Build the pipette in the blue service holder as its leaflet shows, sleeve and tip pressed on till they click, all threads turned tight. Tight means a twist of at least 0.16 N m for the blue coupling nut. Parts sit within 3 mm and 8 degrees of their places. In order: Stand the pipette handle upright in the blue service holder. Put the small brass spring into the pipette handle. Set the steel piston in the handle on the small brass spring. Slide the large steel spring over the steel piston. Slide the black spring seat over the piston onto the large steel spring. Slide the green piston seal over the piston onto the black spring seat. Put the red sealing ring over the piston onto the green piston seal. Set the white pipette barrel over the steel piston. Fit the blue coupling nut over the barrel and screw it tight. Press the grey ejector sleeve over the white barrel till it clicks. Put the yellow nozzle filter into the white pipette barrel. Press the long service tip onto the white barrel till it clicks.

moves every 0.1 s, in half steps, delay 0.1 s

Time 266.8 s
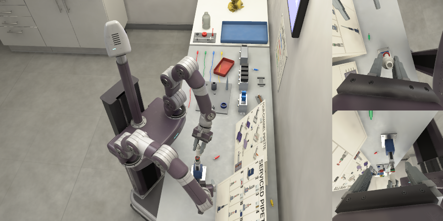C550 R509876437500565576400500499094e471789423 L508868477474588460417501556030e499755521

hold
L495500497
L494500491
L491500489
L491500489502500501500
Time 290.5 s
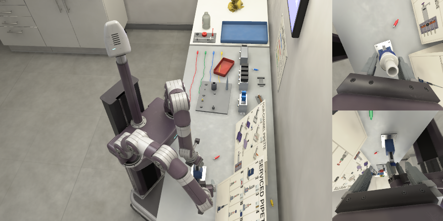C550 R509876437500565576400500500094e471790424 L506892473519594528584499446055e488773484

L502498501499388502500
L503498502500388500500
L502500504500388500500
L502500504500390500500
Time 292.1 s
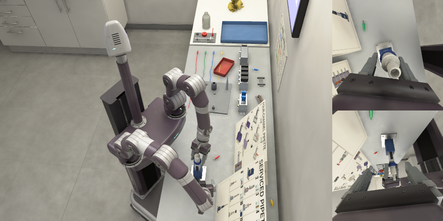C550 R509876437499565576400500499094e471790423 L507892476484594470412500548055e506770507

L496500502500424500500e452504528
L497498501500448500500
L499498502500468500477e484498506
hold
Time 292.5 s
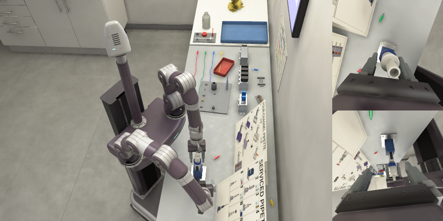C550 R509876437500565576400500499094e471790424 L506892476500594466400500501055e496771513

L499500502500496500500
hold
hold
hold
L499500502500522500500
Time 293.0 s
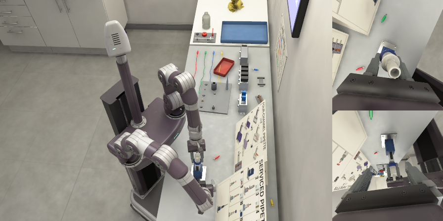C550 R509876437500565576400500499094e471790424 L506892476501594466400500497042e495771513

L500500500500544500500
L501498498500568500500
L501498498500586500500
L501498498498592499500
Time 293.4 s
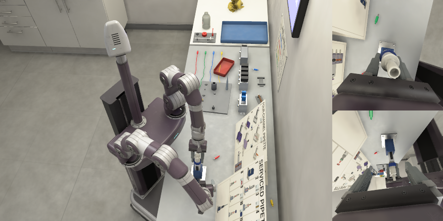C550 R509876437500565576400500500094e471790424 L507892476492594467403500525042e501770509

L501498498497594501500
L501498498497596501500
L501498498497596501500
L499498497498596499500
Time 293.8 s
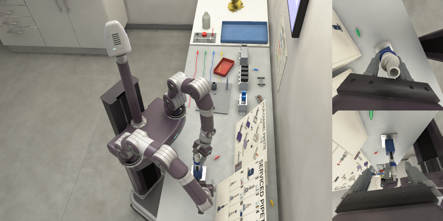C550 R509876437500565576400500500094e471790424 L507892476473594479440500580042e512770500

L499498497498594499500
L499498497498594499500
L498498496498594499500
L498498496498596499500
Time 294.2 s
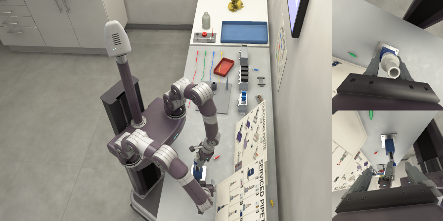C550 R509876437500565576400500499094e471790424 L508892475466594501504500600042e513772493

L498498496500596500500
L497498498500594500500
L497498498498594499500
L496498499497596501500
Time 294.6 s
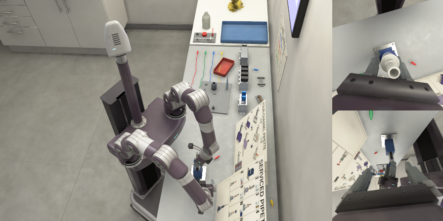C550 R509876437500565576400500499094e471790424 L507892474475594523566500575042e508774486

L496498499498594499500
L497498501498594499500
L497498501500594500500
L497498501500592500500
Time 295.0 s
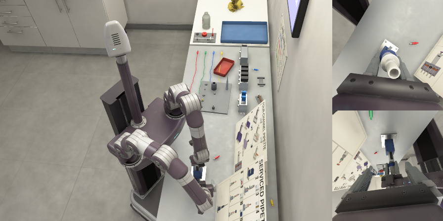C550 R509876437500565576400500499094e471790424 L507892473495594533599499516042e499775482

L496498502500592500500
L495498504500594500500
L497498505498596499500
L497498505500594500500
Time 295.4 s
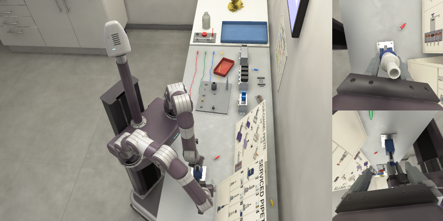C550 R509876437500565576400500499094e471790424 L506892473517594529587499450042e490773482

L498498503500594500500
L499498504500594500500
L498498506500594500500e488488525
L499498504498594499500
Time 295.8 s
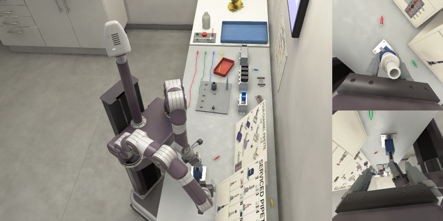C550 R509876437500565576400500499094e471790424 L505892474532594511536499407042e485771486

L499500504498596499500
L499500504500596500500
L499498504501592498500
L499500504500580500500
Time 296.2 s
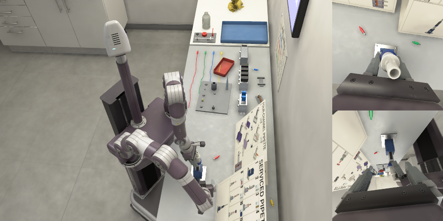C550 R509876437500565576400500499094e471790423 L505892475532594488469499405042e484770496

L501500503500564500500
L501500503500544500500
L501500503500526500500
hold
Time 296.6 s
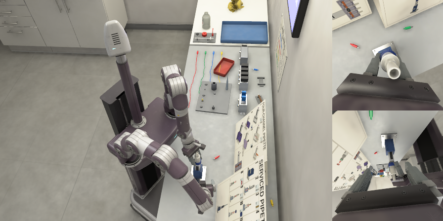C550 R509876437500565576400500499094e471790423 L505892475524594475429499430042e487771508

L499500502500504500500
hold
hold
L499500502500500500513
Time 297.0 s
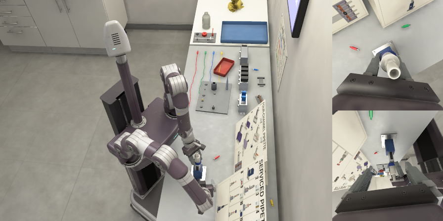C550 R509876437500565576400500499094e471790423 L505892475522594474425499434042e487771510

hold
hold
hold
L499498502498494499500
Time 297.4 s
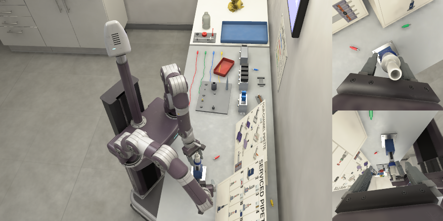C550 R509876437500565576400500499094e471790423 L505892475522594474425499434055e487771510

L498498499500474500500
L498498499500448500500
L499498497500418500500
L498498496500396500500
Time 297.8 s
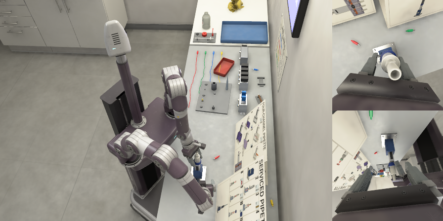C550 R509876437500565576400500499094e471790424 L505892475528594480444499417055e486771505

L497498498500384500500
L498498499500382500500
L500498500500382500500
L501500498500384500500
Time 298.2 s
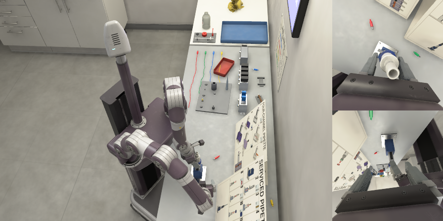C550 R509876437500565576400500499094e471790424 L505892474533594506523499403055e484770488

L501500498500384500500
L500500500499384502500
L500498500499384502500
L502498501499384502500
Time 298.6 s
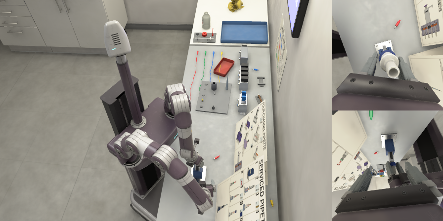C550 R509876437500565576400500500094e471790424 L506892473517594529587499451055e490772481

L502498501499384502500
L503500502500384500500
L503500502502384501500
L502498504499384502500
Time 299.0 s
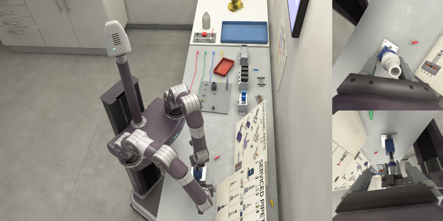C550 R509876437500565576400500500094e471790424 L507892473490594532595499532055e500774482

L501498506499384502500
L501498506500384500500
L501498506500384500500
L500498507500386500500
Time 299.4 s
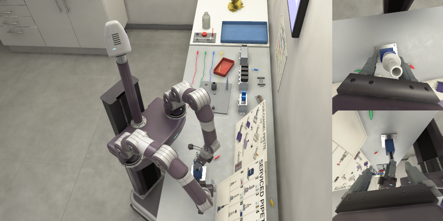C550 R509876437500565576400500500094e471790424 L508892474469594513539500592055e510774488

L498498506499384502500
L497500505499384502500
L497500505500384500500e496486534
L497498505500386500500
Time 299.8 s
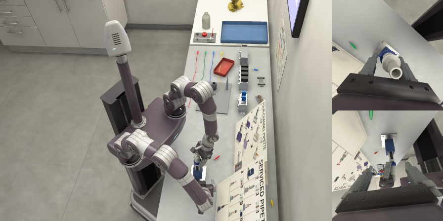C550 R509876437500565576400500499094e471790424 L507892475469594485458500591055e514771496

L497498505500384500500
L495500504500386500500
L495500504500402500500
L496500502500422500500
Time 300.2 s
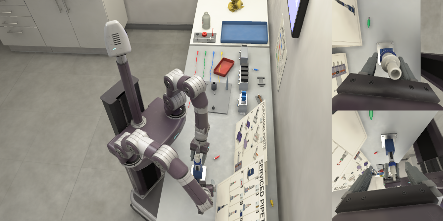C550 R509876437499565576400500499094e471790424 L507892476489594467405500532055e506770505

L499498502500446500500
L499498502500468500477
L499500502500484500500
hold
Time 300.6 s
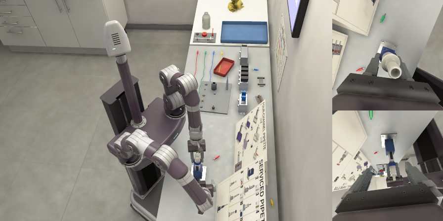C550 R509876437500565576400500499094e471790423 L506892476501594465400500498042e498771510

hold
hold
hold
L500498500500522500500
L500498500500546500500
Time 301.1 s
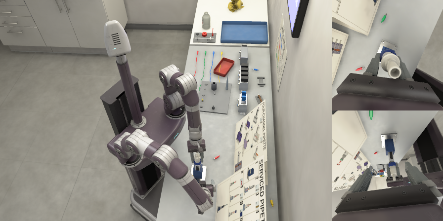C550 R509876437500565576400500499094e471790423 L506892476501594465400500498042e497771510

L501500498500568500500
L501500498498584499500
L501498498498594499500
L502498497498596499500
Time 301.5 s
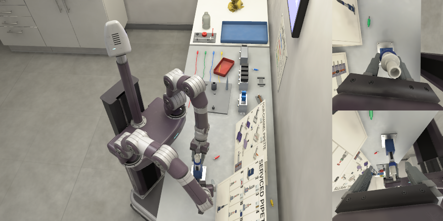C550 R509876437500565576400500500094e471790424 L507892476484594470412500548042e506770505

L502498497497596501500
L499498497497596501500
L499498497498594499500
L498498496498594499500
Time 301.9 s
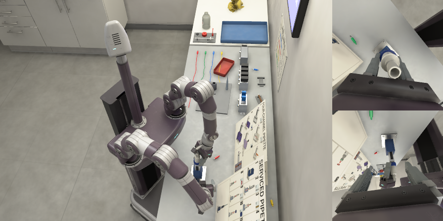C550 R509876437500565576400500500094e471790424 L508892475468594487463500593042e515770497

L498498496497594501500
L498498496497596501500
L498498496497596501500
L497498498498594499500
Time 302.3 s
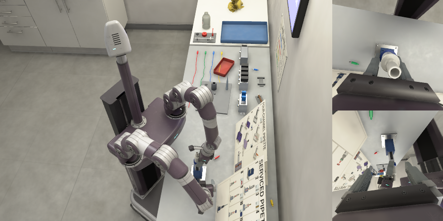C550 R509876437500565576400500499094e471790424 L508892474468594510530500596042e513773490

L497498498498594499500
L497498498498594499500
L497498498500594500500
L496498499500596500500
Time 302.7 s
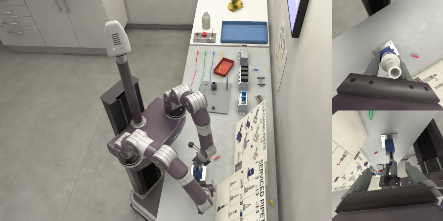C550 R509876437500565576400500499094e471790424 L507892474481594528583500556042e507775484

L496498499498594499500
L494498501498594499500
L496498502499594502500
L496498502499594502500
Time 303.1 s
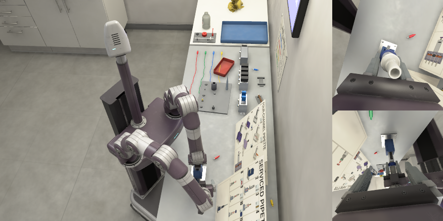C550 R509876437500565576400500499094e471790424 L506893473504594533599499490042e497774481

L496498502500594500500
L496498502498594499500
L497498505500594500500
L498498506500592500500
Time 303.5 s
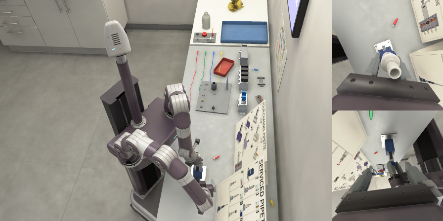C550 R509876437500565576400500499094e471790424 L505893473524594523571499430042e489772481

L498498506500594500500
L498498506500594500500
L499498504500596500500e492494533
L501498506498596499500
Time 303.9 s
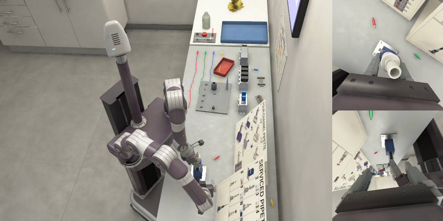C550 R509876437500565576400500499094e471790423 L505893474533594503511499401042e484770486

L501498506499594497500
L501500506499592497500
L501500503501580498500
L501500503501564498500
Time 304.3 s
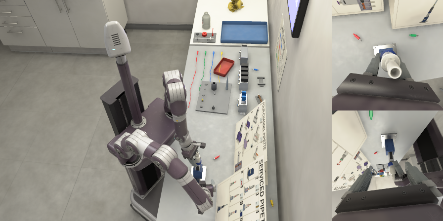C550 R509876437500565576400500499094e471790424 L505893475529594481448498415042e485770498

L501500503501544498500
L501500503501526498500
L501500503501512498500
hold
